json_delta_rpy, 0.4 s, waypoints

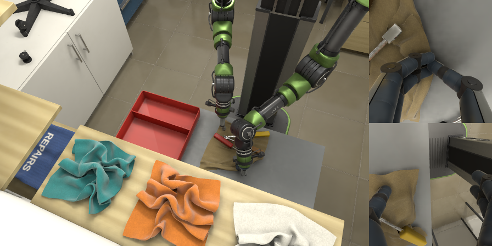R 293 -114 37, -32 9 -94, -95 -7 32, 118, tips 0 -68 145, 12 67 147, -12 67 147. L 516 21 17, 0 0 -100, 88 47 0, 0, tips 0 4 143, 12 -3 145, -12 -3 145. Base. Camera 951 33 1183, -42 -24 -88, -38 92 -8

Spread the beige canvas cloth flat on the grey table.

{"right": {"position": {"x": -0.7, "y": -0.1, "z": -3.2}, "rotation": {"roll": 0.0, "pitch": 1.1, "yaw": 0.2}, "grip": 0.96, "thumb": {"thumb_x": 0.0, "thumb_y": -3.0, "thumb_z": -0.8}, "index": {"index_x": 0.0, "index_y": 0.4, "index_z": -0.1}, "middle": {"middle_x": 0.0, "middle_y": -0.1, "middle_z": -0.5}}, "left": {"position": {"x": 8.3, "y": 6.1, "z": -1.7}, "rotation": {"roll": 0.1, "pitch": 0.1, "yaw": 0.0}, "thumb": {"thumb_x": 0.0, "thumb_y": -6.6, "thumb_z": -3.4}, "index": {"index_x": 0.0, "index_y": 5.4, "index_z": -2.2}, "middle": {"middle_x": 0.0, "middle_y": 5.4, "middle_z": -2.1}}}
